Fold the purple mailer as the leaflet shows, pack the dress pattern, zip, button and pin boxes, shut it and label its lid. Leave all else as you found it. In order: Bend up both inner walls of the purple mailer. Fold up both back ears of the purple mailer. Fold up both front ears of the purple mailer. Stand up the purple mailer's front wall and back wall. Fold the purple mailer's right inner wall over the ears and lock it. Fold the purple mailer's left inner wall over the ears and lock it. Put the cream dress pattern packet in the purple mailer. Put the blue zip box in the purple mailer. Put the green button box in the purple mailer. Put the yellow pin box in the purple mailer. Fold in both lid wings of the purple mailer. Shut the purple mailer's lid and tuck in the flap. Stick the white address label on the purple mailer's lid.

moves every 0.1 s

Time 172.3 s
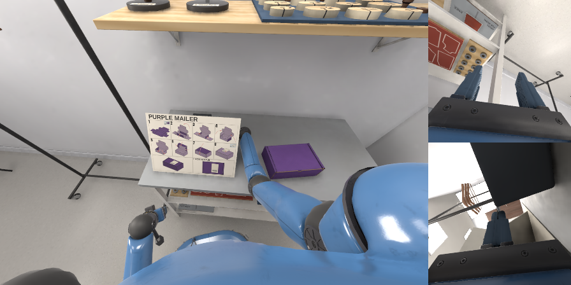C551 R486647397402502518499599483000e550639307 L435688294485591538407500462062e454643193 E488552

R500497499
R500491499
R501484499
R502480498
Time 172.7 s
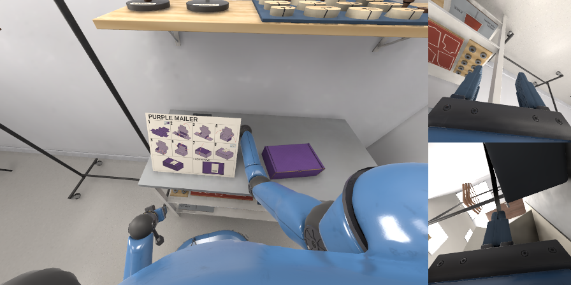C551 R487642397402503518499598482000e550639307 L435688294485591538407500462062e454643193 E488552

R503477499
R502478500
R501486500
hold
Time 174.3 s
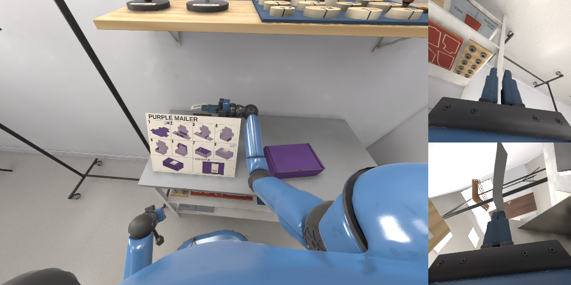C551 R487610397402503518499598482000e550636311 L435689294485591538407500462012e454643193 E488552

hold
R500498500 L500497500
R500491500e500492500 L500491500e500492500
R500483500e500483499 L500484500e500483500
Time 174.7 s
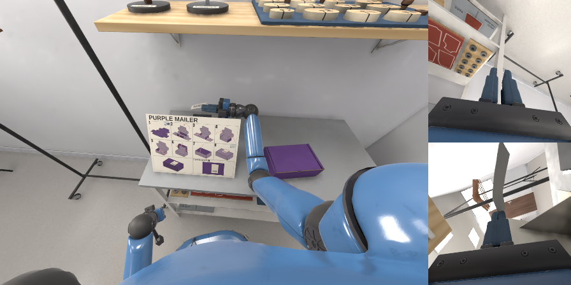C551 R487610397402503518499598482000e550637311 L435688294485591538407500462012e454644193 E488551

R500477499e500479500 L500478499e500479500
R500475499e500479501 L500474499e500480500
R500476500e500479501 L500476500e500480500
R500479500e500479500 L500479500e500480500
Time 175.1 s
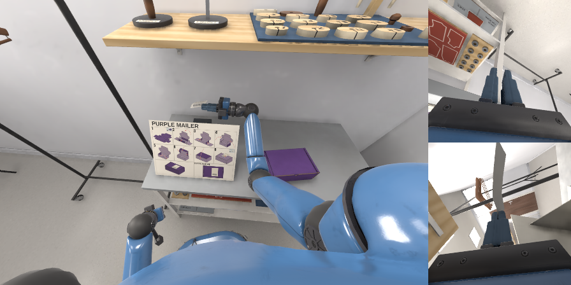C551 R487608397402503518499598482000e550637312 L434687294485591538407500462012e454644193 E488551

R500481500e500480499 L500481500e500480500
R500482500e500481499 L500482500e500480500
R500487500e500482498 L500487500e500480499
hold
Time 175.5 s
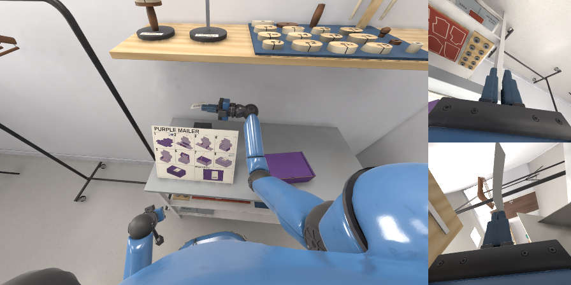C551 R487610397402503518499598482000e550636312 L434688294485591538407500462012e454644193 E488552

hold
hold
hold
hold
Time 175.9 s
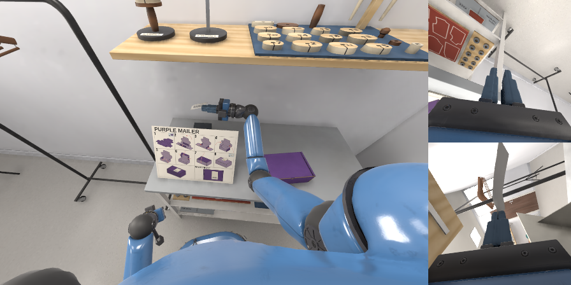C551 R487610397402503518499598482000e550636311 L435688294485591538407500462012e454643193 E488552

hold
B499497501
B497492502
B494487504
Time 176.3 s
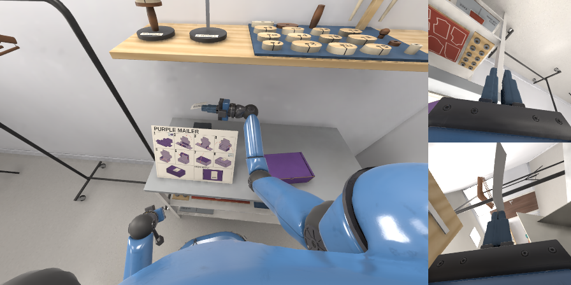C551 R488610397402503518500598482000e550636311 L435689294485591538407500462012e454643193 E488552

B492482506
B491477507
B490472508
B488468509
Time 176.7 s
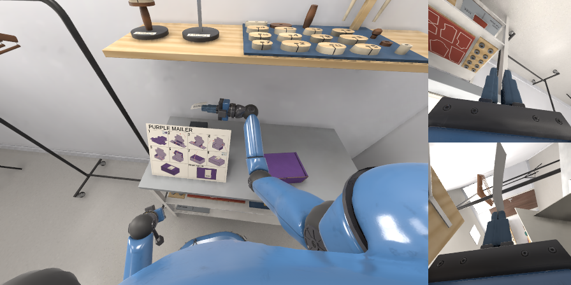C551 R487610397402503518499598482000e549636312 L435688294485591538407500462012e452643194 E488551

B486465511
B485462512
B484459513
B483456513
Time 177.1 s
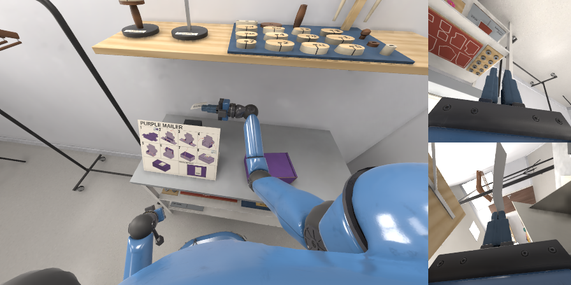C551 R487610397402503518499598482000e548636312 L435688294485591538407500462012e451643194 E488551

B482454514
B481453514
B481452514
B481451515
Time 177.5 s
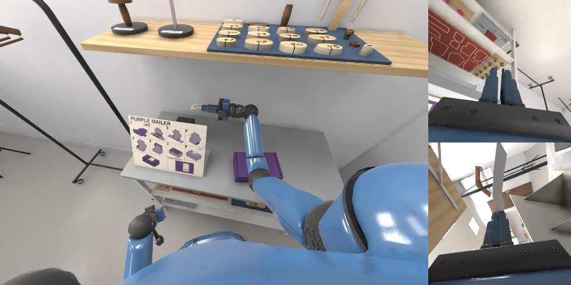C551 R487610397402503518499598482000e548636312 L434688294485591538407500462012e451643194 E488552

B481451515
B481452515
B482453514
B483455513
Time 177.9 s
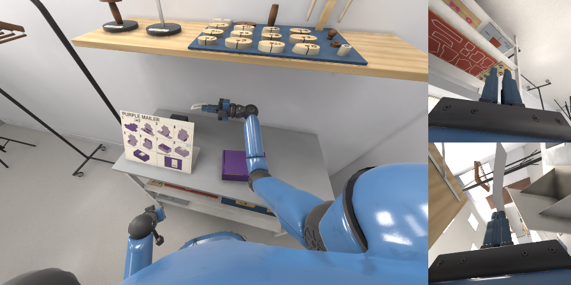C551 R487610397402502518499598482000e547636312 L434688294485591538407500462012e451643194 E488551

B483457513
B484460512
B485463511
B487467510
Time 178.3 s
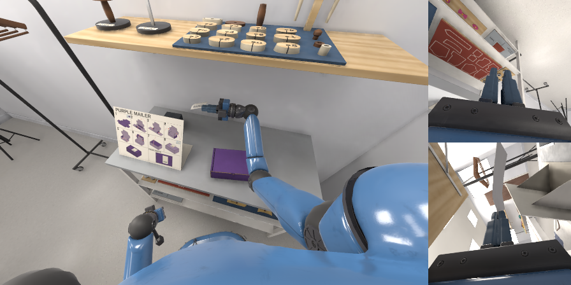C551 R487610397402502518499598482000e548636312 L434688294485591538407500462012e451643194 E488551

B489471509
B490475508
B492480506
B494485505
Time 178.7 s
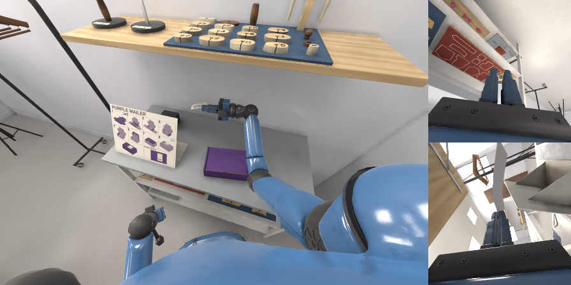C551 R487610397402502518499598482000e549636312 L434688294485591538407500462012e452643193 E488552

B496490503
B498494502
hold
hold
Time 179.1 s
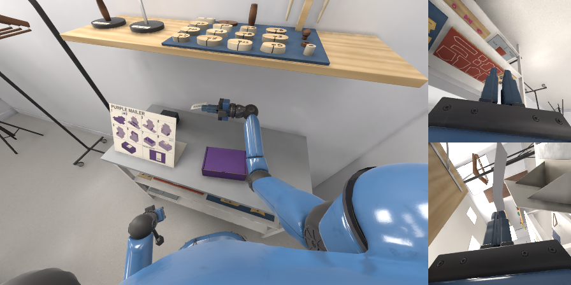C551 R487610397402503518499598482000e550636312 L434688294485591538407500462012e453643193 E488551

hold
hold
hold
hold
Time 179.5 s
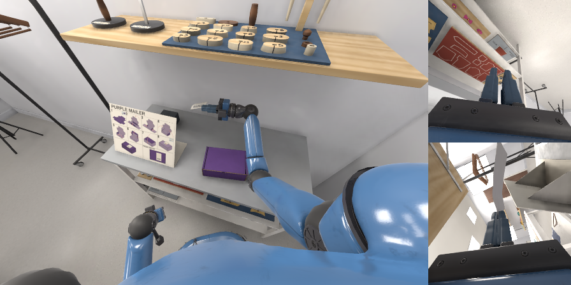C551 R487610397402503518499598482000e550636312 L434688294485591538407500462012e454643193 E488552

R515514482500501500500 L528499500499510500500
R528528465 L554498502497520499500
R533531458500501500500 L555495509496523499500
R534530458500502500500 L546492521496524500500
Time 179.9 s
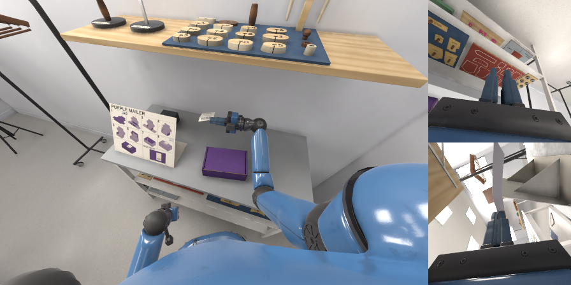C551 R499621383402503520499598482000e554644298 L454687298496593537401499490012e441645197 E488552

R534532458 L532488538496524500500
R533533459500501501500 L519483552497524501500
R532533460 L513481557497523501500
R532532459500501500500 L512481557496523501500
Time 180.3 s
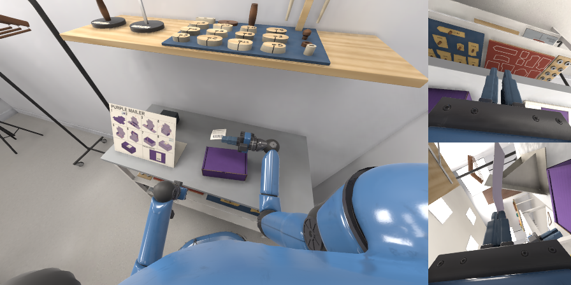C551 R514636364403502523498598482000e557651277 L463680320507595531403498526012e446653224 E488552

R533532458 L512481556496523501500
R532530459501501500500 L512480555497523501500
R526525467 L511480556497524502500
R518518477500500500500 L512481556497524502500
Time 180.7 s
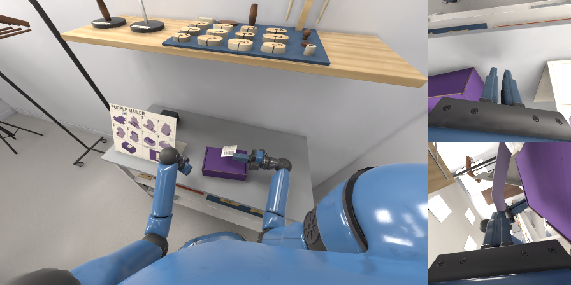C551 R527648349403502525498598483000e555653261 L468671345514597521419499559012e451651258 E488551

R509510488 L512481556497523501500
R502503496500500500500 L513481554498523501500
L524482541498523502500
L538483525499523503500
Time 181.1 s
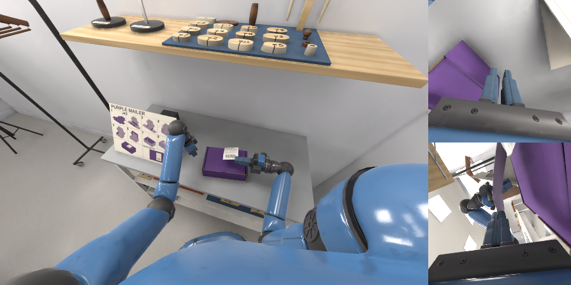C551 R528650347403502525498598482000e554653258 L477663365518598511446501584012e455639284 E488552

L550484512500523503500
L557484504500522503500
L560485502500522504500
L559485502500523504500
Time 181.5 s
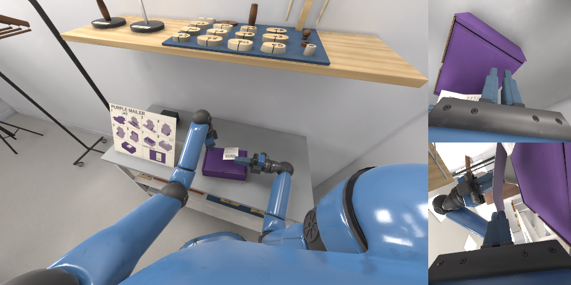C551 R528649347403502525498598483000e554654259 L502657369515599504478499598012e467629295 E488551

L558485502499523503500
L557486502499522502500
L546488502500518502500
L532491501500513502500
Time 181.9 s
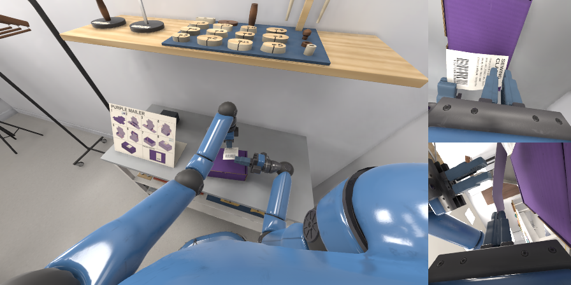C551 R528649347403502525498598483000e554653259 L524651369511599499509500600012e481615301 E488552

L516495500500507501500
L504498500
hold
hold
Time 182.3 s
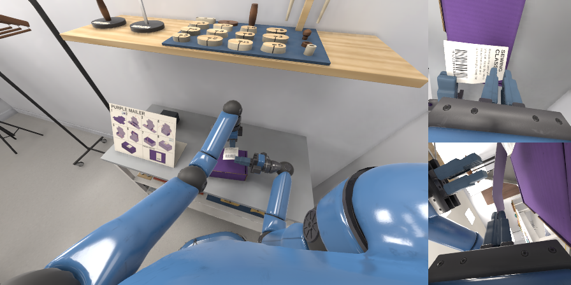C551 R528649347403502525498598483000e554654259 L527650369510599498513500599012e485612302 E488551

hold
hold
L500500500
L499500501
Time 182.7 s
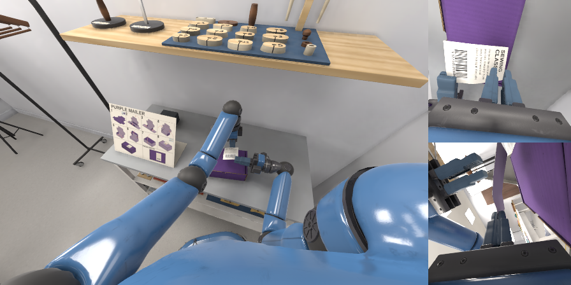C551 R528649347403502525498598483000e554654259 L527651370510599498513500599012e484612302 E488552

hold
hold
hold
hold
R497509497 L499505497500499500500
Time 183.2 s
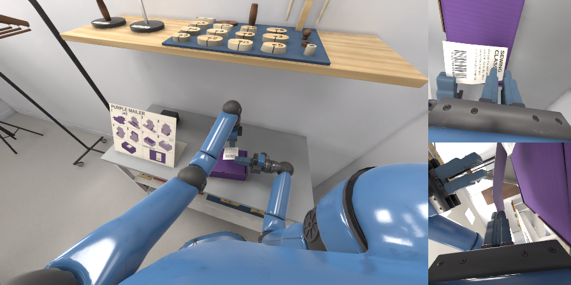C551 R528649347403502525498598483000e554654259 L527651370510599498513500599012e484612303 E488552

R495518495500499500500 L498512495
R496520495 L498519494501499499500
R500519497 L499523494
R501516498 L500525495500500500500
